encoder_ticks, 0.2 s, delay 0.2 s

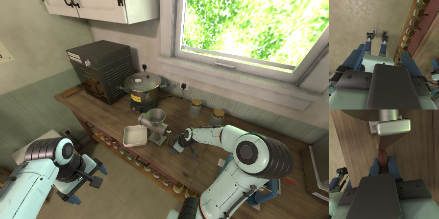R joints -4 -22 -53 135 -5 23 -54, 170 -432 32, 43 0 -90, 0 -100 0, 24. L joints -48 22 -1 82 -19 86 49, 293 -52 227, 0 0 -100, 0 -100 0, 94. Torso joints 288. Camera 0 -70 717, 39 -62 -68, -84 -54 0
1998,1803,1445,3585,1987,2305,1432,24,1501,2294,2041,2981,1829,3027,2606,94,288

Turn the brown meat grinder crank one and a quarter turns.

1811,1823,1204,3338,2035,2481,1323,0,1500,2295,2041,2980,1829,3028,2606,94,288
